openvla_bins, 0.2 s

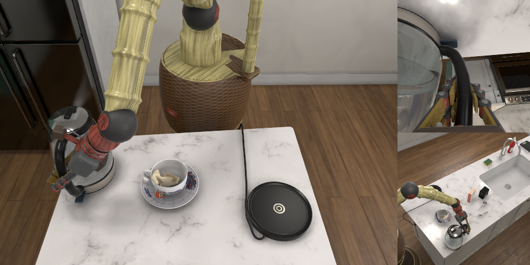R -365 131 818, -69 54 48, 1 67 -74, 20. Camera 788, 0 -71 -71

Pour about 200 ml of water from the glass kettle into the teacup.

128 127 127 127 129 128 0
